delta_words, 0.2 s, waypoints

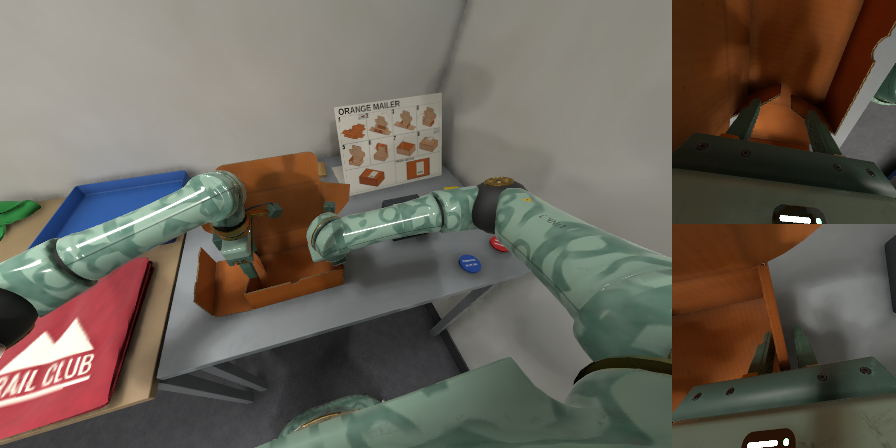R -3 519 351, 3 89 45, 95 -17 27, 27. L -202 461 286, -1 100 1, 25 2 -97, 63. Base. Head -16 49. Camera 550, 0 76 66, 100 0 0

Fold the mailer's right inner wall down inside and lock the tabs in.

R left 1 down 4 away 1 tipaway 0 close 1 L left 2 down 10 near 1 tipaway 0 open 1 B500500500
